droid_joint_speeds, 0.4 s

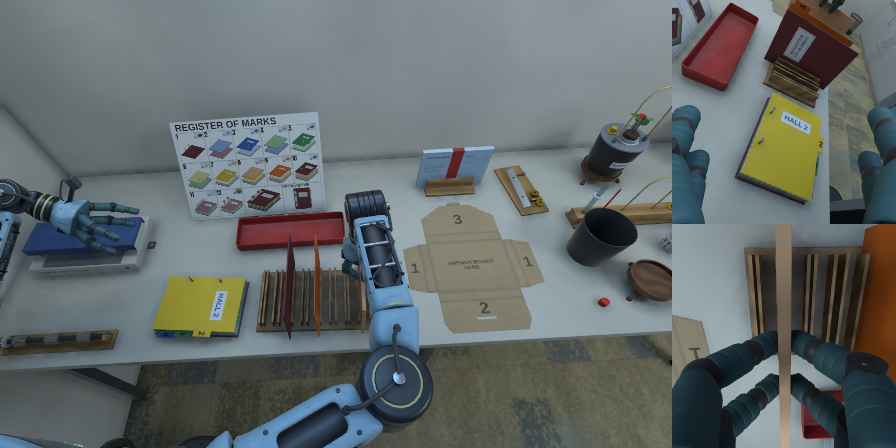R joints 76 66 -77 78 84 -89 -82, 514 -437 169, 1 1 -100, -7 100 1, 1, tips 19 -8 130, 19 9 131, -19 9 131, -19 -8 131. L joints 42 21 -12 75 -94 97 -127, 553 116 240, -1 -87 -49, -87 -24 43, 112, tips 19 66 131, 19 -66 131, -19 -66 131, -19 66 131. Torso joints 738. Base. Camera 106 -427 909, 58 6 -81, 6 -100 -3

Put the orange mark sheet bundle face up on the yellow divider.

[0.35, 0.00, 0.07, 0.00, -0.03, 0.20, 0.00, 1.00, 0.000, 0.000, 0.000, 0.000, 0.000, 0.000, 0.000, 0.000, 0.000, 0.000, 0.000, 0.000, 0.01, 0.00, 0.00, 0.00, 0.00, 0.00, 0.01, 0.00, 0.000, 0.000, 0.000, 0.000, 0.000, 0.000, 0.000, 0.000, 0.000, 0.000, 0.000, 0.000, -0.005, 0.000, 0.000, 0.000]
